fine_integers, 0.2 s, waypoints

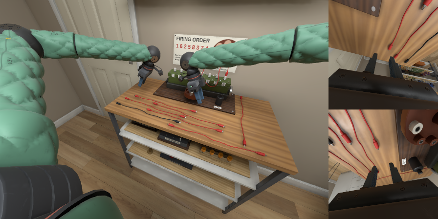R 712 78 934, -3 -44 -90, 100 -8 0, 34. L 731 471 940, -3 44 -90, -100 -8 0, 34. Base. Camera 141 40 1304, 70 32 -64, 41 -91 0
71192,7768,93434,20551,18871,-4751,3446,73150,47092,93959,-20547,18892,4766,3353,0,0,0

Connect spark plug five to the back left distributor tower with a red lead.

70577,9137,91434,19169,18515,-5879,3446,71418,48507,91959,-19298,18459,5905,3353,-3,-13,10
